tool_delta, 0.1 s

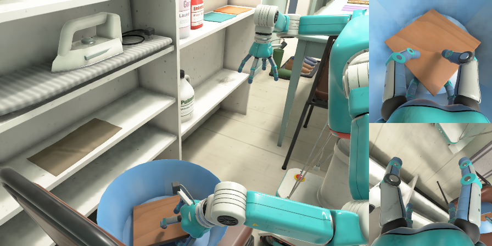R 278 429 989, 0 100 0, -55 0 -84, 126, tips 0 -73 123, 72 0 123, 0 72 123, -72 0 123. L -22 611 445, -51 79 34, -6 -42 90, 59, tips 0 38 123, 36 0 123, 0 -35 122, -38 0 120. Camera 1158, 0 55 83, 100 1 0

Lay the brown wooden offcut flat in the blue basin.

R500500500 L489490507509490500520t500510500i510500500m500486501r481500497
